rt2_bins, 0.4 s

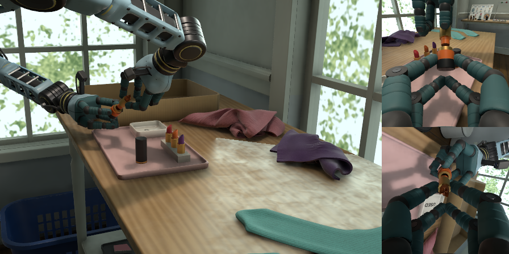R 450 -335 890, -9 74 -66, -7 66 75, 10, tips 19 -14 129, 19 12 130, -19 5 130, -19 -5 130. L 422 -290 837, 19 -98 -7, -98 -19 0, 18, tips 19 18 130, 19 -17 131, -19 -5 130, -19 5 130. Camera -101 -1163 1126, 63 72 -29, 75 -66 2

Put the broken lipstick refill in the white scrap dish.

0 129 124 131 128 128 128 255 128 128 128 128 128 128 128 128 128 128 128 128 128 128 128 128 128 128 248 128 128 128 128 128 128 128 128 128 128 128 128
